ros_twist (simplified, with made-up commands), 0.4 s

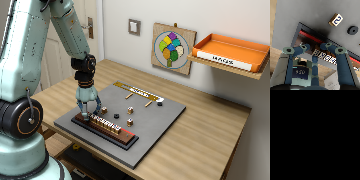R 304 -76 68, -2 -3 -100, -35 -93 3, 34, tips 0 -24 146, 23 12 146, -23 13 146. Base. Camera -491 -450 739, 83 18 -53, 23 -97 4

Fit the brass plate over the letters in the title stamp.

twist: {linear: {x: 0.000, y: 0.000, z: 0.059}, angular: {x: 0.00, y: 0.00, z: 0.00}}
gripper: {position: 0.036}
thumb: {thumb_x: 0.000, thumb_y: 0.000, thumb_z: 0.000}
index: {index_x: 0.000, index_y: 0.000, index_z: 0.000}
middle: {middle_x: 0.000, middle_y: 0.000, middle_z: 0.000}
cmd_vel: {linear: {x: 0.000, y: 0.000}, angular: {z: 0.000}}
